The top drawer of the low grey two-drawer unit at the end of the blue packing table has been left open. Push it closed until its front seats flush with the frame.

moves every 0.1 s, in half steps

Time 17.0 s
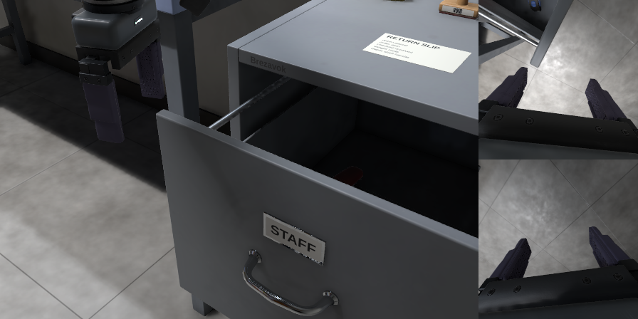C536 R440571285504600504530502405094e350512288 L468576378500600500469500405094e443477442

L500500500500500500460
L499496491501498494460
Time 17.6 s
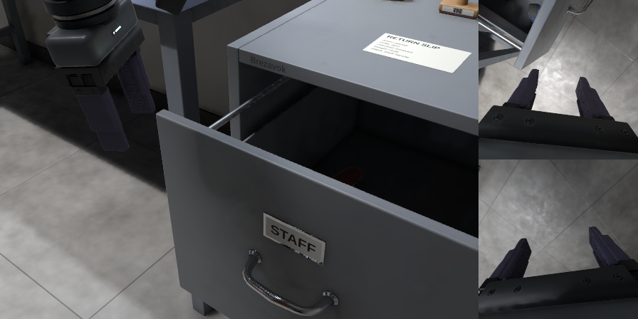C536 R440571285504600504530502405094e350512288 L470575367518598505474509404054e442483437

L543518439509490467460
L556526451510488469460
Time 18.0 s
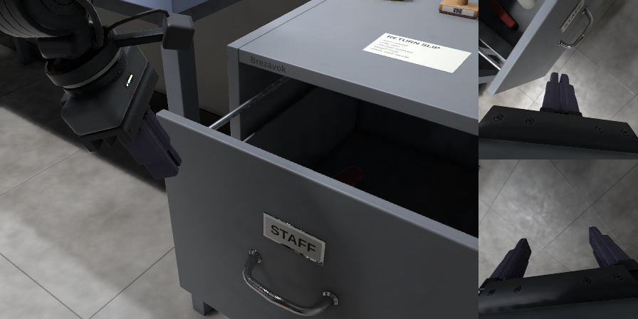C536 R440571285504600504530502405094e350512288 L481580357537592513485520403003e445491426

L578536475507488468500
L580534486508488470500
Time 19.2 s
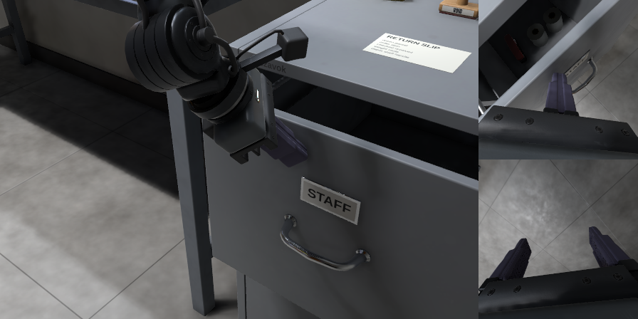C536 R440571285504600504530502405094e350512288 L519589376559577526503530405000e460483418

L554498572502500496500
L548498566
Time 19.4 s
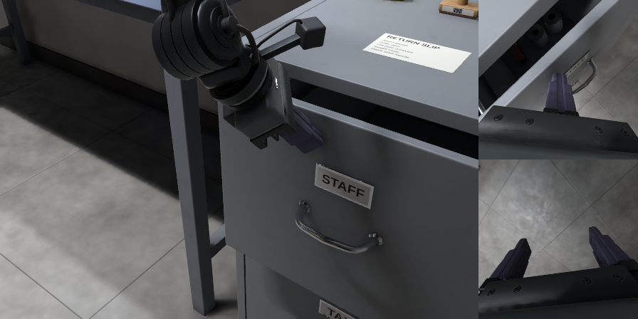C536 R440571285504600504530502405094e350512288 L524589382560576526503530405000e461480420

L543498558
L533498548502498499500
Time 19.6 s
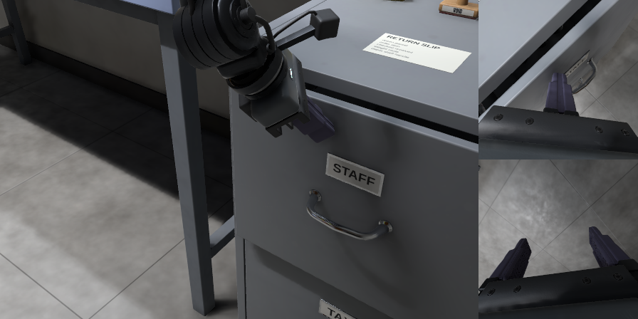C536 R440571285504600504530502405094e350512288 L527589387560576526503530405000e462479422

L524498535
L516498523
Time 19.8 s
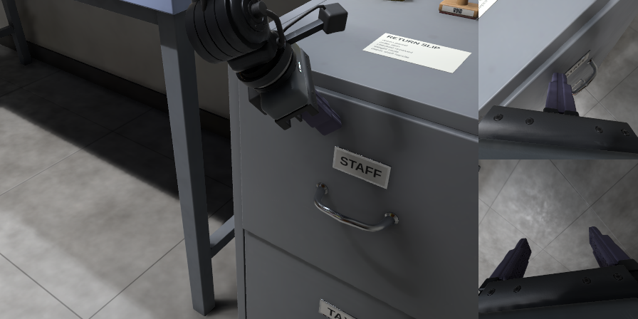C536 R440571285504600504530502405094e350512288 L530589391560576526504530405000e462478422

L508498512501500497500
L503500505
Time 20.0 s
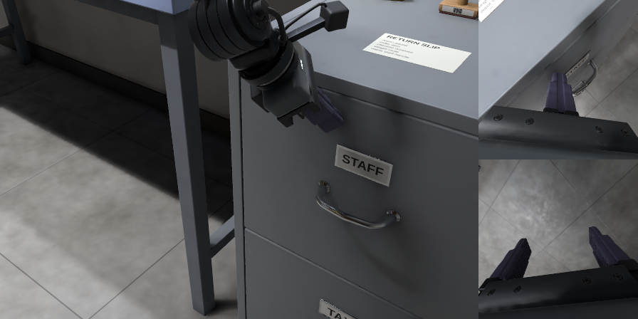C536 R440571285504600504530502405094e350512288 L531589392561575526504530405000e462478423

hold
hold
L500500500
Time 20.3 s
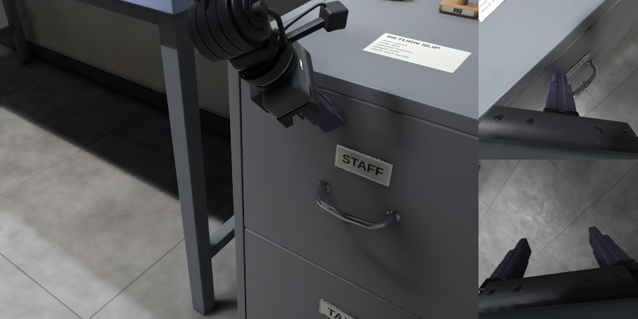C536 R440571285504600504530502405094e350512288 L531589392561575526504530405000e462478423

L490494485
L474486467501500502540
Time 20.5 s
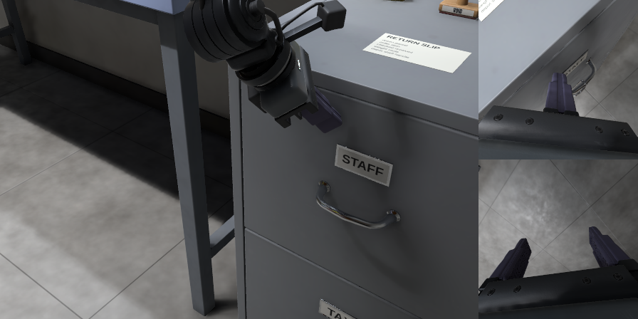C536 R440571285504600504530502405094e350512288 L529588390561575527504531405000e462478423

L458480446500500500540
L450478435500500500540
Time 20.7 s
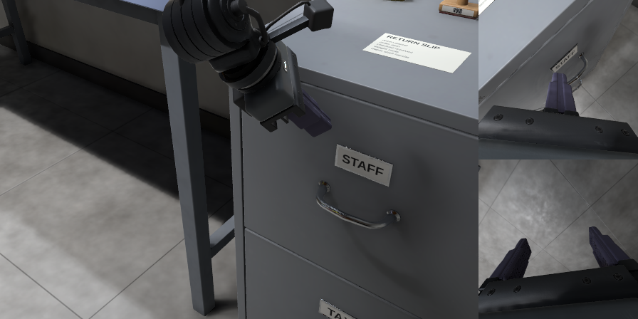C536 R440571285504600504530502405094e350512288 L526586385561575526504530405000e462477423

L451478436500500500540
L460480445500498500540
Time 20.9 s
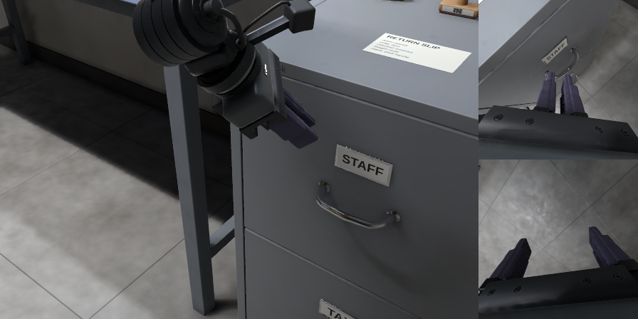C536 R440571285504600504530502405094e350512288 L519583377561575526504530405021e461478422

L471486462500498500540
L480492475500500500540
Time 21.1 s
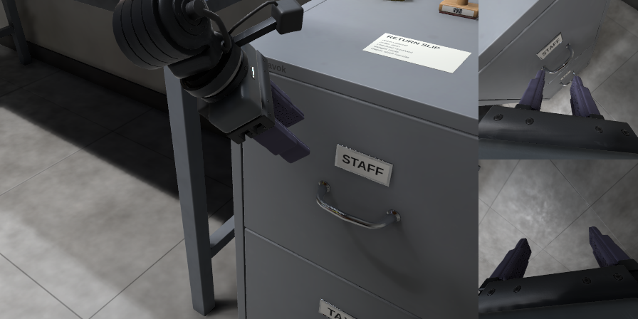C536 R440571285504600504530502405094e350512288 L516581373561575527504530405049e461479421

L492496488500500500540
L498498497500500500537
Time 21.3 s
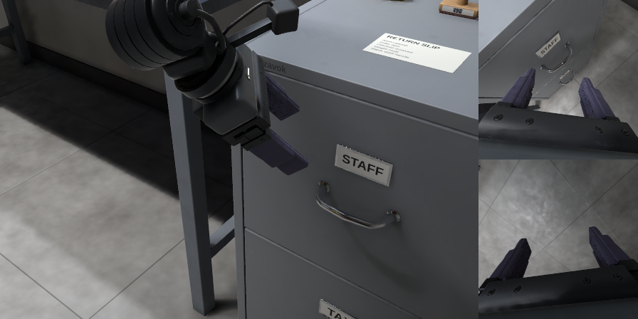C536 R440571285504600504530502405094e350512288 L515581372561575527504530405078e461480421

L500500500
hold
